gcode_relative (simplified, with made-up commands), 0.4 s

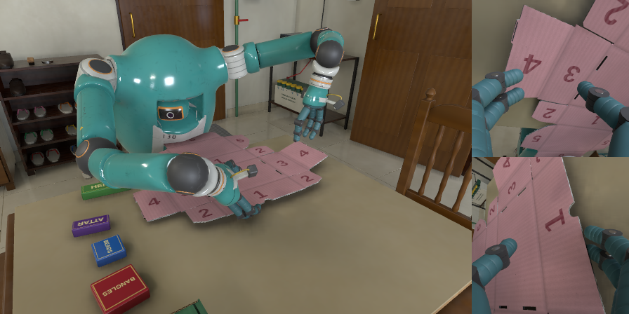R 590 -20 61, -33 73 -59, 79 -13 -60, 75, tips 0 -46 146, 12 45 147, -12 46 147. L 481 250 105, -5 -22 -97, 34 -92 20, 59, tips 0 39 145, 12 -38 146, -12 -37 146. Base. Camera 1112 -362 475, -76 46 -46, 51 86 0

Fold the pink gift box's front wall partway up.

T1 G91 G1 X0.0 Y0.0 Z0.0 A0.0 B0.0 C0.0 S75.1
T2 G91 G1 X-22.2 Y-70.2 Z-3.1 A-1.3 B12.5 C27.1 S60.3
